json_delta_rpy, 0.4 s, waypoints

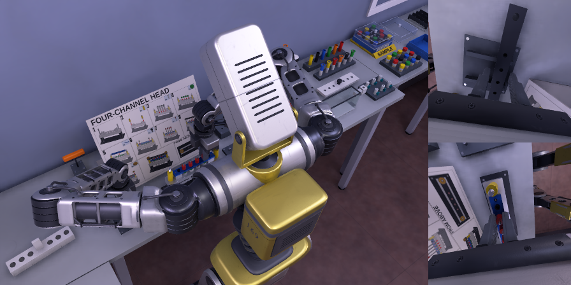R 349 -32 133, -1 0 -100, -100 -3 0, 12. L 364 272 30, 0 0 -100, 100 3 0, 36. Base. Camera -383 428 1216, 54 -37 -76, -53 -84 3

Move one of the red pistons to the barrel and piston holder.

{"right": {"position": {"x": 3.6, "y": -7.6, "z": 74.1}, "rotation": {"roll": 0.0, "pitch": -0.2, "yaw": 0.0}, "grip": 0.00}, "left": {"position": {"x": -0.1, "y": 0.0, "z": 94.0}, "rotation": {"roll": 0.0, "pitch": 0.0, "yaw": 0.1}}, "base": {"forward": 0.1, "left": 0.0, "turn_left": 0.0}}
